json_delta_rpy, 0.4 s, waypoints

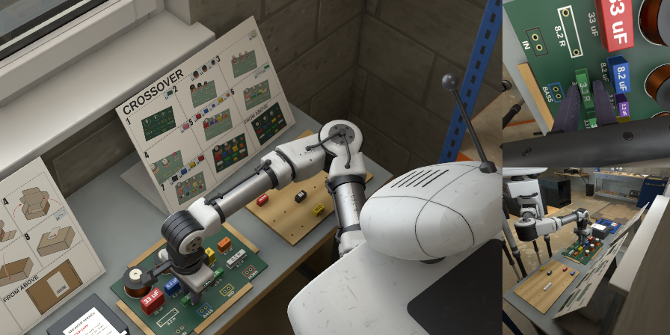R 571 159 794, 0 0 -100, 99 12 0, 19. Base. Camera -130 546 2180, 50 -39 -77, -61 -79 0

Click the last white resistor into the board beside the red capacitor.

{"arm": {"position": {"x": 8.3, "y": -31.8, "z": 32.5}, "rotation": {"roll": 0.0, "pitch": -0.1, "yaw": 0.0}}}
